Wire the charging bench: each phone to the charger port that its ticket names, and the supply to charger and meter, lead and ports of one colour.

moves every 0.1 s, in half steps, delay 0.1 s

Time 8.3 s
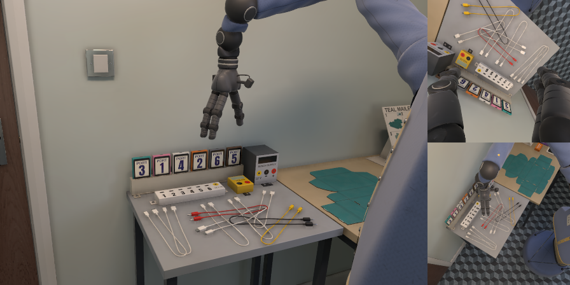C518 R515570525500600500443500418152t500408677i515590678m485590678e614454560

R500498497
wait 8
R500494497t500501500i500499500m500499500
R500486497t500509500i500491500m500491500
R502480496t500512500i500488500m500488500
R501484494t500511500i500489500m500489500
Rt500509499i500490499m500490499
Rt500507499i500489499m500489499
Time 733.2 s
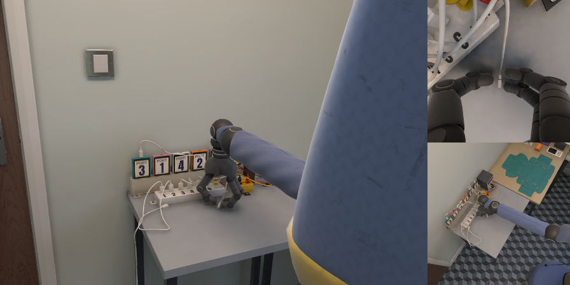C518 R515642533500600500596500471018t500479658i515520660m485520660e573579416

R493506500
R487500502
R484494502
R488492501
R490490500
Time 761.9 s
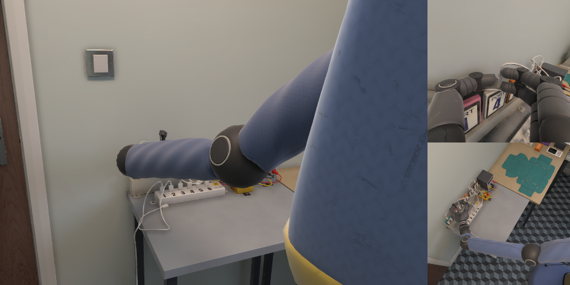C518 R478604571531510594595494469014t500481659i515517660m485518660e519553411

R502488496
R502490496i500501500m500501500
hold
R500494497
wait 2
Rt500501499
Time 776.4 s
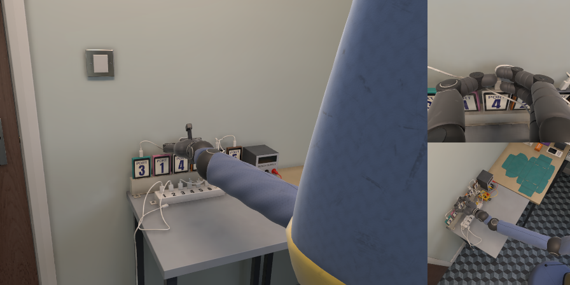C518 R478602572468522592594499533000t500486658i515504660m485513660e564583398

R499488496504500502500
R501490494507500503500
R502494496501500504500
R500494500493500505500
R498494501490500497500
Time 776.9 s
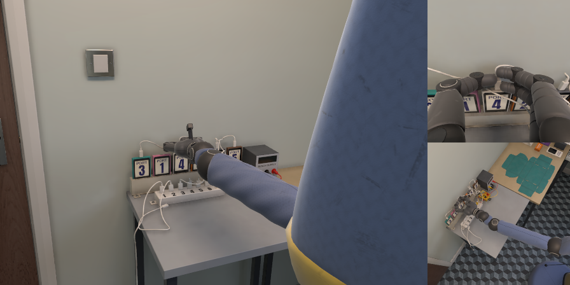C518 R478601572468521592594502533001t500486658i515504660m485513660e563583398

R497494500493500490500
R498494497502500489500
R498496494510500493500
R501496494508500501500i500493496
R502496496503500508500
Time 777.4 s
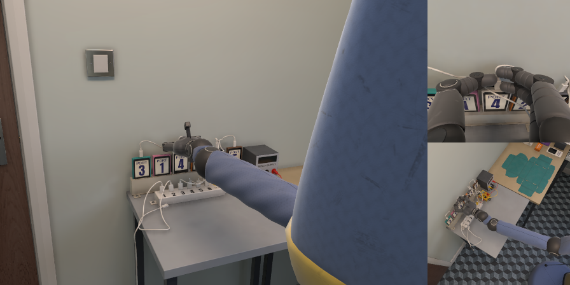C518 R478601572469522593595497532001t500486658i515504660m485513660e563583398

R502496499
R500498497497500500500
hold
hold
hold
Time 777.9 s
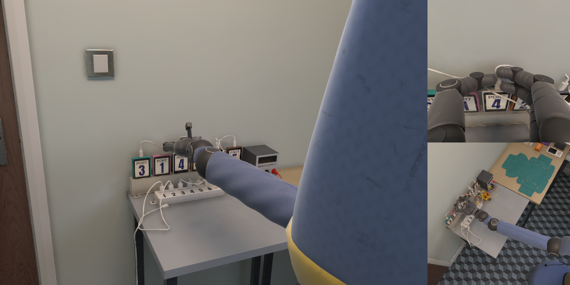C518 R478601572469522592595499532001t500486658i515504660m485513660e563583398

hold
hold
R499498498
R499502498
R500504497
R500504497
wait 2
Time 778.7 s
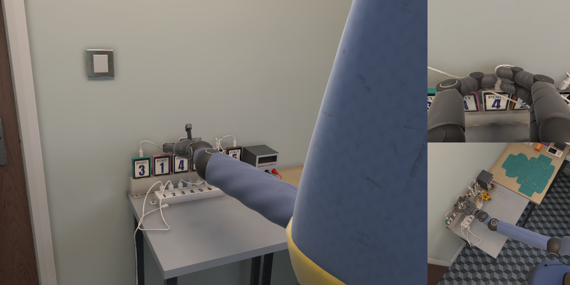C518 R478603573469522592595499532001t500486658i515504660m485513660e563583398

hold
Rt500508495i500494496
R500498497t500505497i500499498m500496497
Rt500499499i500508500m500502499
Rt500494500i500514500m500506499
Rt500493501i500514500m500506500
Rt500494501i500511500m500505500
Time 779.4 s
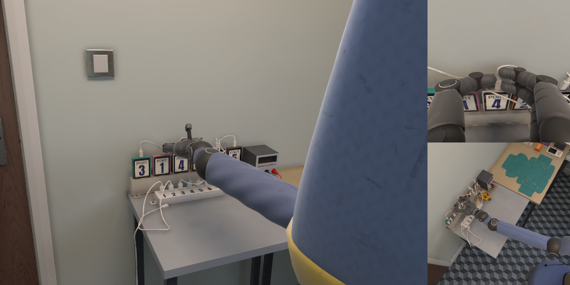C518 R478603573469522592595499532010t500482658i515513660m485516660e563583398

Rt500498500i500506500
Ri500501500m500501500
hold
hold
R501494494
R501492492
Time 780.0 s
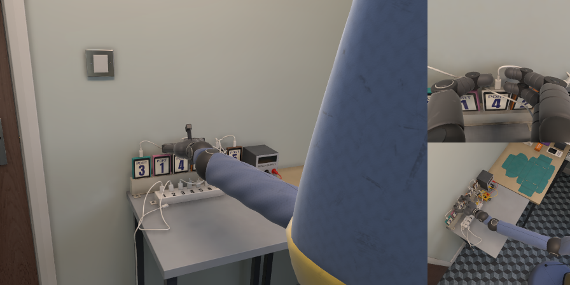C518 R478603572469522592595499532019t500479658i515520659m485520660e563583398

R502492489
R504492485
R508492480i500500501
R507488475
R507486475
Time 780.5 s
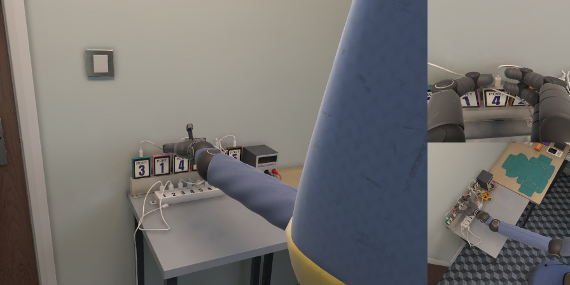C518 R480601569469522592595499532019t500479658i515520660m485520660e565585394

R504488482
hold
hold
hold
R501496494
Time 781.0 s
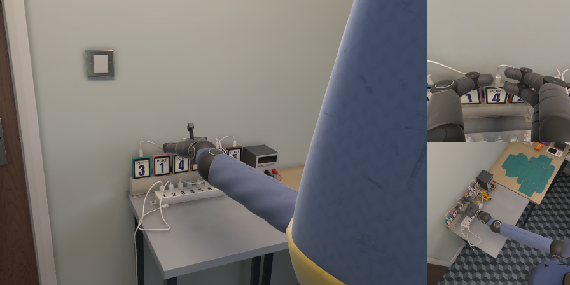C518 R480600567469522592595499532019t500479658i515520660m485520660e565585392

R504496488
R509496474e514506488
R512492462499498498500
R517492451495496486500
R519490444493490473500
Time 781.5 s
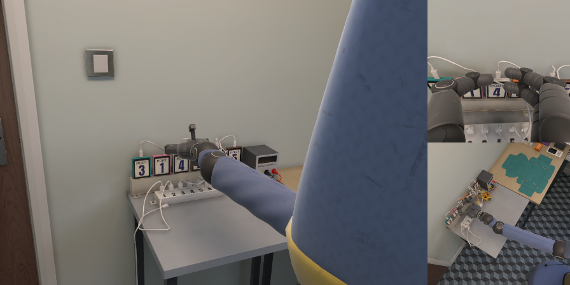C518 R483600558468527591594494535019t500479658i515520660m485520660e569588387

R519490444488484455500
R521492446480478441500e553506526
R514492451476470431500
R510494456473462428500
R497496461471456428500
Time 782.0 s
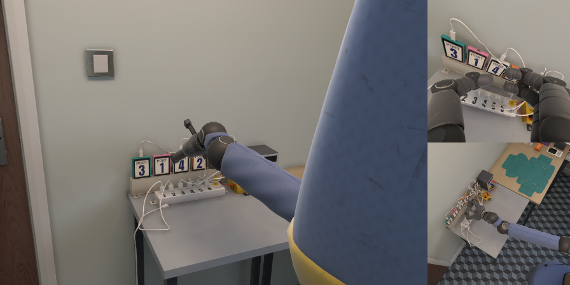C518 R487600546470555578572459557019t500479658i515520660m485520660e583589394

R485502462470450430500
R473506465466444436500
R465508468464438439500
R459506470465432447500
R456510470462428453500
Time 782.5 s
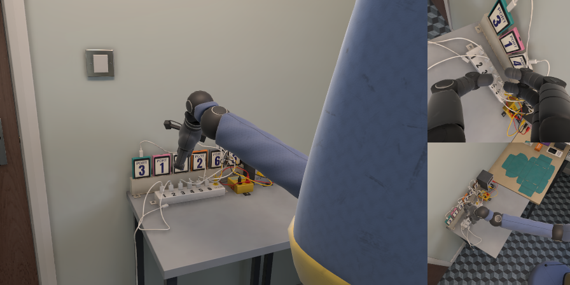C518 R480603537480587545507456589019t500479658i515520660m485520660e577581414

R451514466461426459500
R448518466464428464500
R448532461469432470500
R445542458474440474500
R451552459482452481500
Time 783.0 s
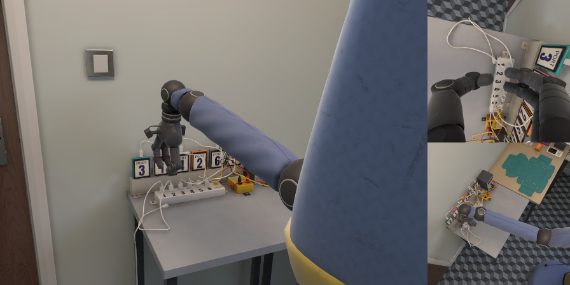C518 R466614526495600506439492579019t500479658i515520660m485520660e551569420

R457558464486464488500
R471558474491476494500
R482548486496484498500
R495536493499490498500
R499522496500494500500
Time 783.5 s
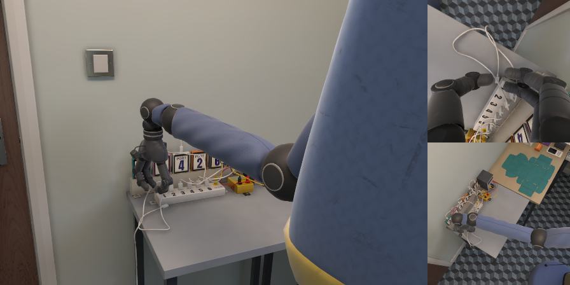C518 R460626522500600500426500567019t500479658i515520660m485520660e545565423

R500508497
hold
hold
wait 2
R499506496
R498516494
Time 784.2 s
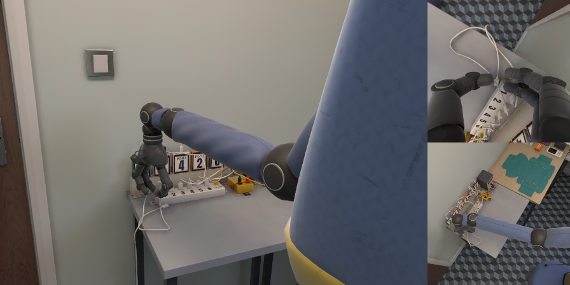C518 R460628521499600500425500566019t500479658i515520660m485520660e546565423

R499532491500498500500
R499542491
R499546491
R498544494
R499534496502498499500
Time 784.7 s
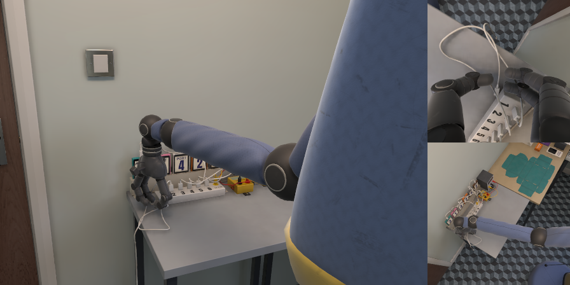C518 R459640520500600499424500565019t500479658i515520660m485520660e547565423

R500524497
R500510497
Rm500499500
hold
hold
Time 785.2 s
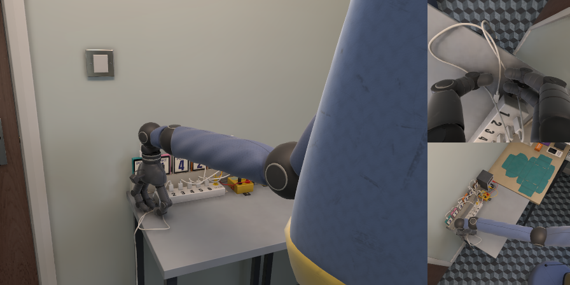C518 R459643520500600500424500565018t500479658i515519660m485519660e547565424

Rt500505500i500495500m500495500
hold
R502500496i500495500
Rt500503500i500495500m500495500
R500498497t500503500i500495500
R500498497t500503500m500496500
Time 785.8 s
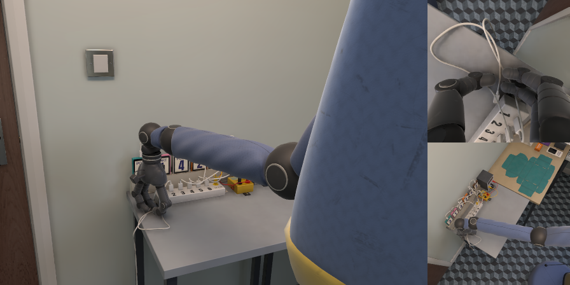C518 R460643520500600500424500565007t500484658i515514660m485513660e547565424

Rt500504500i500496500m500496500
Rt500504500i500496500m500496500
Rt500504500i500496500m500496500
R500498497501500502500t500504500i500496500m500496500
Rt500504500i500496501m500496501
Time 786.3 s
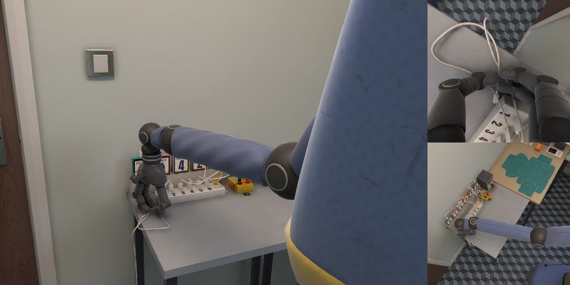C518 R460643520500600500424500565000t500489658i515508659m485508660e547565424

R500498497500500500500t500504500i500496501m500496501
Rt500505500i500496501m500496500
Rt500501499i500499500m500499499
Rt500504497i500497498m500496497
Rt500506495i500495497m500494496
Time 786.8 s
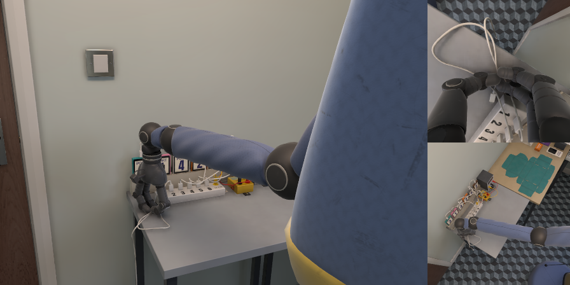C518 R459643520500600500424500565000t500492659i515506660m485506661e547565424

Rt500507495i500494497m500493496
Rm500494497
hold
hold
hold
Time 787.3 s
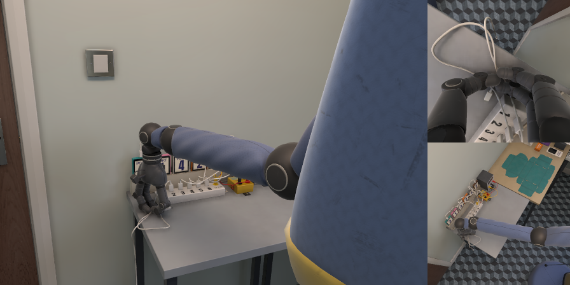C518 R460643520500600500424500565000t500492659i515506660m485504660e547565424

R499496496
R500490493
R496486488500496500500
R492482481500492500500
R485482469500488500500
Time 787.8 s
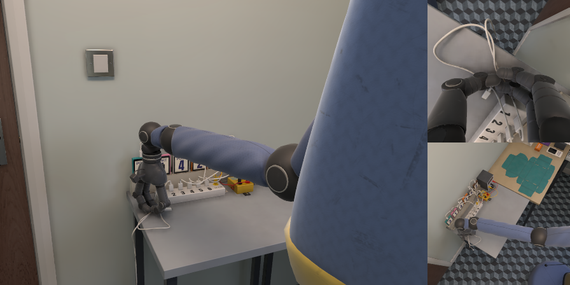C518 R459642519500600500423500563000t500492659i515505660m485504660e547566422

R484482460500486500500
R484484457500486500500
R488488462500488500500
R491492470499490498500
R493494480499492498500
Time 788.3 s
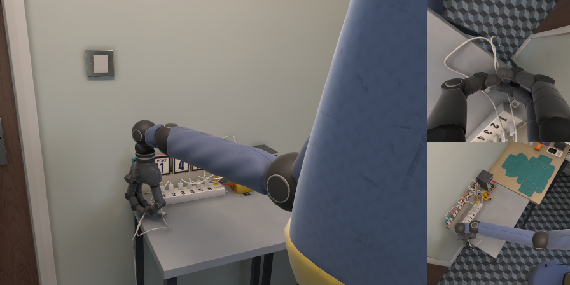C518 R455639510500600500416500554000t500492659i515505660m485504660e547569417

R496494491
hold
hold
hold
hold
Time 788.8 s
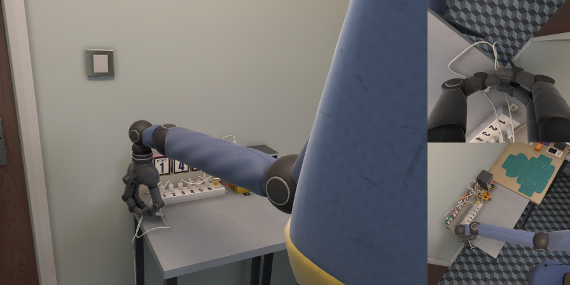C518 R455638508500600500415500552000t500492659i515505660m485504660e546569416

hold
hold
hold
hold
R495496493501498502500
R490492490501494502500
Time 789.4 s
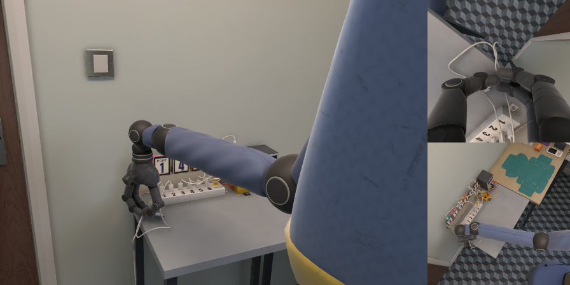C518 R455638508500600500415500552000t500492659i515505660m485504660e546569416

R484486484502488499500
R480478482502484499500
R483470480500484500500
R493464483500490500500
R502460486
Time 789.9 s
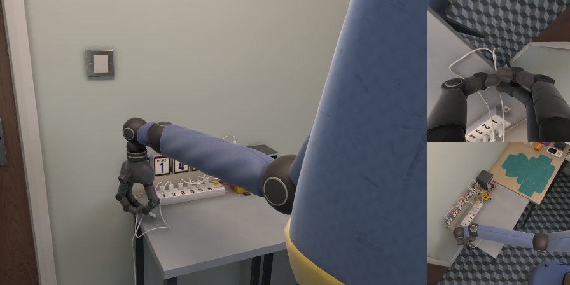C518 R451634505500600500409500542000t500492659i515505660m485504660e544569414

R509462491500502500500
R511472495500506500500
R509482496500506500500
R505490497
hold
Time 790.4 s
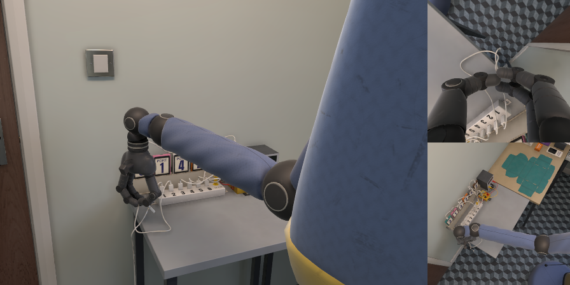C518 R453627503500600501410499544000t500492659i515505660m485504660e545570412

hold
hold
hold
hold
R509496499500502500500
